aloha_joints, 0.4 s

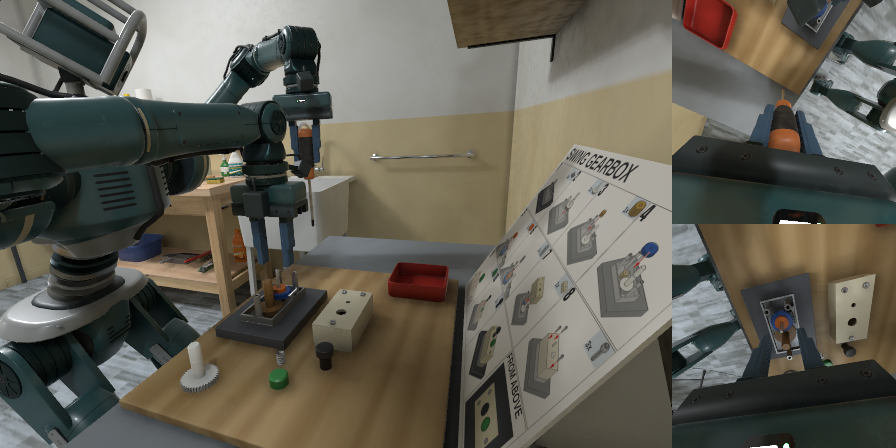R joints 101 30 -92 103 -80 91 -8, 431 -89 966, 0 0 -100, 99 -17 0, 36. L joints 141 22 -123 90 137 -83 148, 442 101 1109, 0 -2 -100, -99 -13 0, 29. Torso joints 335. Base. Camera 641 -580 1159, -20 94 -26, 98 20 -6
[2.465, 0.385, -2.154, 1.570, 2.397, -1.455, 2.591, 0.26, 1.768, 0.530, -1.610, 1.799, -1.392, 1.595, -0.136, 0.33, 0.335, 0.000, 0.000, 0.000]

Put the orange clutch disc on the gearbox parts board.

[2.465, 0.385, -2.153, 1.569, 2.397, -1.456, 2.591, 0.01, 1.766, 0.519, -1.610, 1.801, -1.393, 1.591, -0.124, 0.33, 0.335, 0.000, 0.000, 0.000]
